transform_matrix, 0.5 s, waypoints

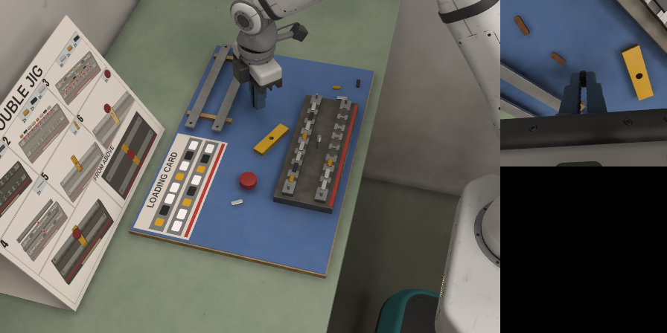R 592 -140 54, 1 0 -100, -74 67 0, 7. Camera 269 738 991, 23 -59 -77, -94 -33 -3
matrix: -0.673 -0.740 0.006 0.592 -0.740 0.673 0.000 -0.140 -0.003 -0.004 -1.000 0.054; gripper: 0.007

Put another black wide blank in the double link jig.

matrix: -0.175 -0.985 0.006 0.463 -0.985 0.175 0.000 -0.086 -0.001 -0.006 -1.000 0.092; gripper: 0.000
